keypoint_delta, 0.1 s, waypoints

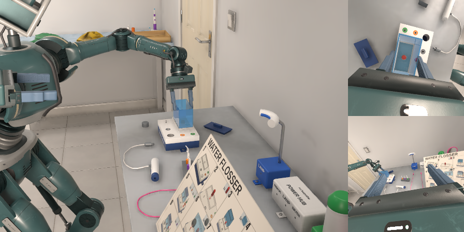R -298 288 841, 91 13 40, 40 4 -91, 110. L 28 569 1396, 9 90 -44, -98 0 -20, 56. Base. Camera 696, -1 40 92, 100 1 0

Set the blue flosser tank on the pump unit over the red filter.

L499500500493500498511500502 B500500500
